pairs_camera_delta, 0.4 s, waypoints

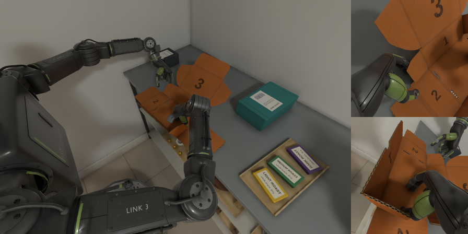R 28 28 757, 7 66 75, -49 -64 60, 48, tips 15 15 124, 24 79 125, 6 77 125, -10 40 66, -22 39 60. L -66 -175 904, -14 97 19, -90 -4 -44, 47, tips 15 -16 124, 24 -78 125, 6 -78 125, -10 -40 66, -22 -39 60. Base. Camera 1428, -7 -65 -75

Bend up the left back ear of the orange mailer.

R: position x=+2 y=+10 z=+5 rotation rx=-1.5 ry=+0.8 rz=-0.3 grip=-1 thumb thumb_x=+0 thumb_y=+0 thumb_z=+0 index index_x=-1 index_y=-4 index_z=+0 middle middle_x=+0 middle_y=+2 middle_z=+1 little little_x=+0 little_y=+0 little_z=+0 | L: position x=+8 y=+18 z=-59 rotation rx=-4.7 ry=-2.1 rz=-6.9 grip=+1 thumb thumb_x=+0 thumb_y=+0 thumb_z=+0 index index_x=+0 index_y=+1 index_z=+0 middle middle_x=+0 middle_y=+0 middle_z=+0 ring ring_x=+0 ring_y=+0 ring_z=+0 little little_x=+0 little_y=+0 little_z=+0 | base forward=+0 left=+0 turn_left=+0.0
